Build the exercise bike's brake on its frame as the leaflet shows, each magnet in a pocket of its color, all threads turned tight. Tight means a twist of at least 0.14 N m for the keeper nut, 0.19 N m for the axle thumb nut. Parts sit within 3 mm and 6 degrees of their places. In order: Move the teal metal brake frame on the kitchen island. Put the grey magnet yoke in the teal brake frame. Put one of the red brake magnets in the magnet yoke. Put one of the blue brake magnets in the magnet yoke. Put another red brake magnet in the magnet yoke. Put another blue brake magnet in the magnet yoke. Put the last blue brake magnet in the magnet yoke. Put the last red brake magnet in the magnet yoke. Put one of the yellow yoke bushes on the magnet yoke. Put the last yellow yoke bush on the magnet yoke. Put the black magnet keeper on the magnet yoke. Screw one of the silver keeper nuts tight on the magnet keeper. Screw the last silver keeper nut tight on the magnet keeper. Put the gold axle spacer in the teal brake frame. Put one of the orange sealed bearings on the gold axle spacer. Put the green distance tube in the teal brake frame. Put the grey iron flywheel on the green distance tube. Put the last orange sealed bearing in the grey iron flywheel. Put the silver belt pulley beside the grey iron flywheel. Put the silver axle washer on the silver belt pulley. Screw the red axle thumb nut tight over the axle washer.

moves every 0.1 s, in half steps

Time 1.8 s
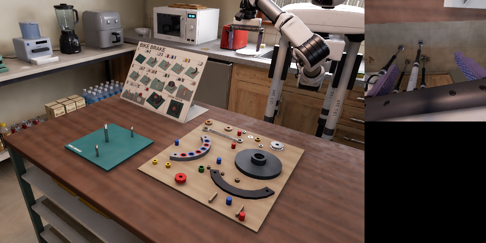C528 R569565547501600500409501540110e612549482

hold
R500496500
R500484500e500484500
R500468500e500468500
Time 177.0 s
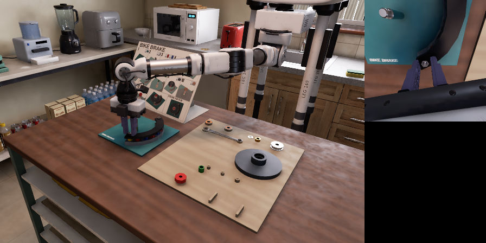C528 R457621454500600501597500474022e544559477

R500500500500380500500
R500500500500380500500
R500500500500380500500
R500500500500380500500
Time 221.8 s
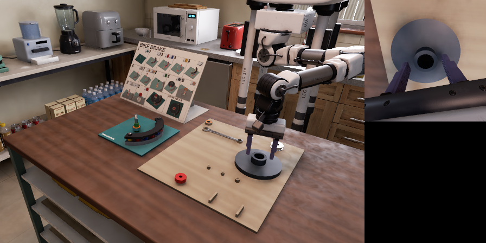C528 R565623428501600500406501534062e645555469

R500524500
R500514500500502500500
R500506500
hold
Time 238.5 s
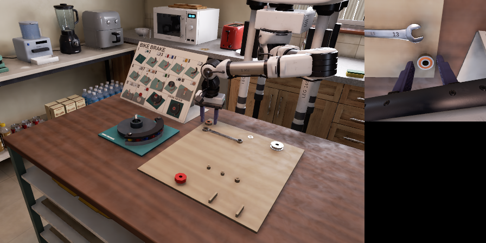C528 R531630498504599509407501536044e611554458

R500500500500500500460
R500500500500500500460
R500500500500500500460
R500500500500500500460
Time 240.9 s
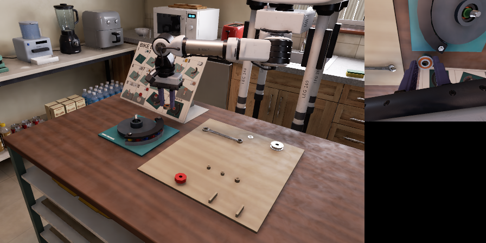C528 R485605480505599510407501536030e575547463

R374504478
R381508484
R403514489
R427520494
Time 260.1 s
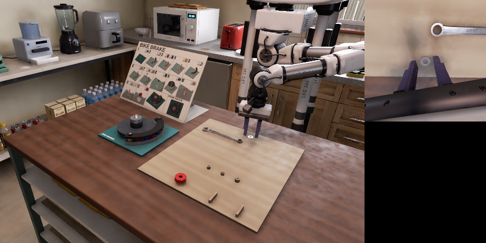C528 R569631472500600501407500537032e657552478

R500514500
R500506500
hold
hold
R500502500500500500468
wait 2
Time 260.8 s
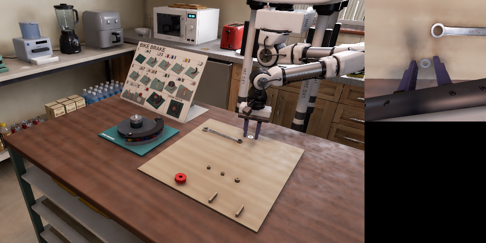C528 R569632472500600500407500537032e657553478

hold
hold
hold
hold
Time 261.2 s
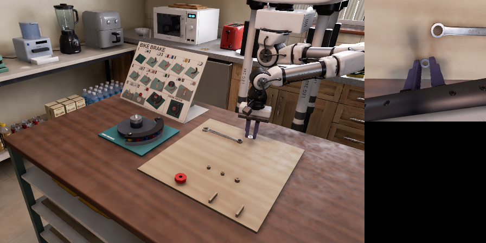C528 R569632472500600500407500537017e657553478

hold
hold
hold
R498484501
R492464501
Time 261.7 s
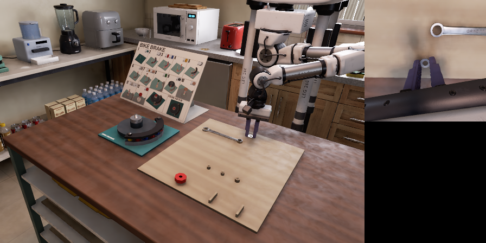C528 R569630472500600500407500537017e657552478

R474432501
R450412501
R418412502
R392428503
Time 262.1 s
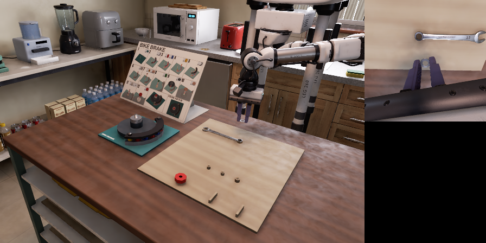C528 R556613473501600500407500537017e649544474

R375456504
R370480504
R368496505
R368500505
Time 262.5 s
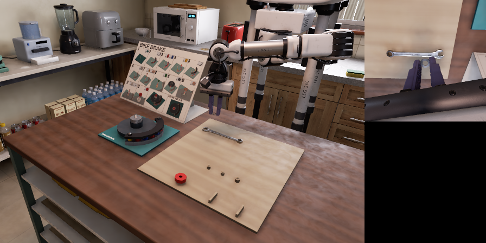C528 R530609474501600501407501537017e622541463

R367502503
R369500502
R369500502
R369502502
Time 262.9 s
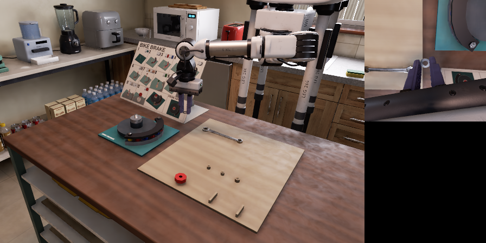C528 R502609475501600501407501537017e594542460

R369502502
R370502504
R370502504
R374502502
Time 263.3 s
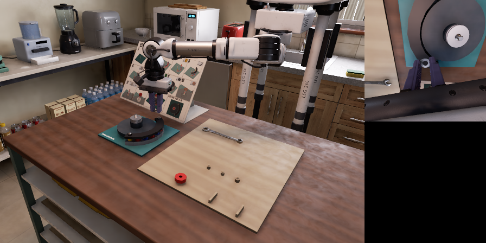C528 R475609476501600501407501537017e567546466

R393504500
R417508500
R446512498
R472516497
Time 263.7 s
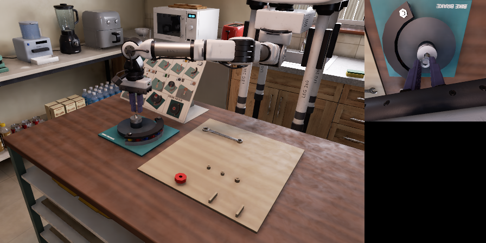C528 R459610477501600500407501537017e550550474

R489512496
hold
hold
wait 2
R500502500
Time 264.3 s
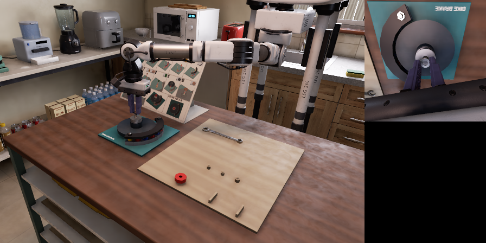C528 R458611477501600500407501537017e549551475

R500504500
R500508500
R500510500
R500512500
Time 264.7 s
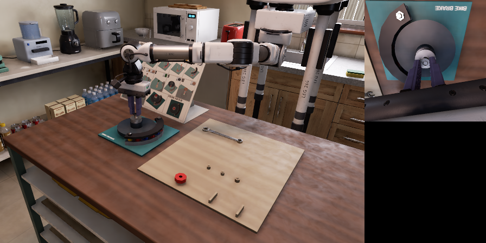C528 R458613477501600500407501537017e548551475

R500512500
R500512500
R500512500
R500512500
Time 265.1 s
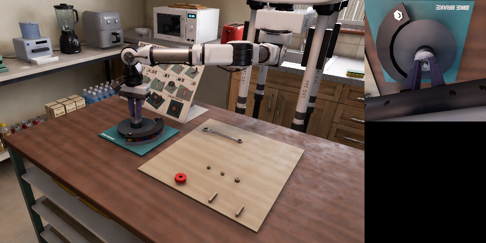C528 R458616477501600500407501537017e548553475

R500510500
R500506500
hold
hold
R500504500500500500511
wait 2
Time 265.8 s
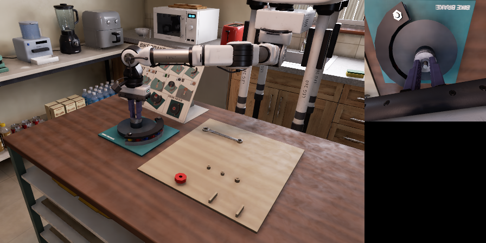C528 R458616477500600500407500537017e548553474

hold
hold
hold
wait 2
R502486499
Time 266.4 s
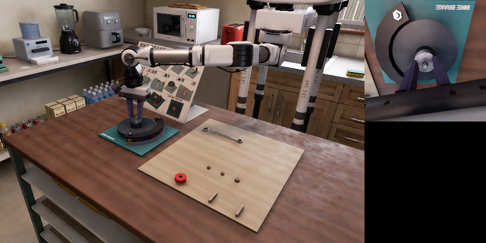C528 R458616477500600500407500537028e548553474

R501470497
R505462491500494500500
R510468484500486500500
R523482463500474500500
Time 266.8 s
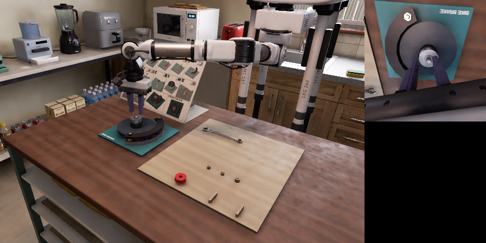C528 R460609474500600500405501531028e550550474

R534496445500462500517
R549508423500446500500
R557514408500434500500
R564522399500428500500
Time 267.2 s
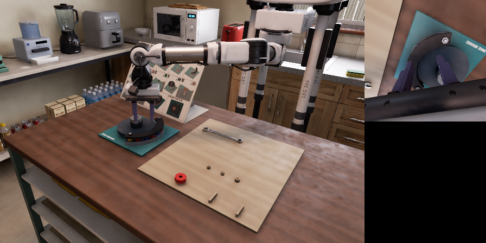C528 R470611457501600500401501490045e558549469

R565528396500426500500
R565530396500426500500
R566532398500426500500
R566532398500426500500
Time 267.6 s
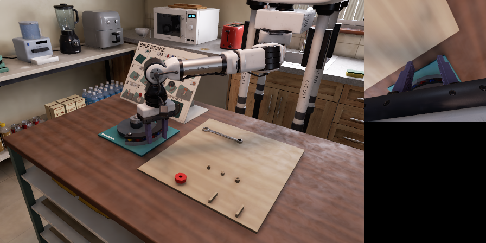C528 R484618436501600500420501440045e568552464

R565530396500426500500
R565526396500428500500
R563522401498430501500
R554518416498438501500
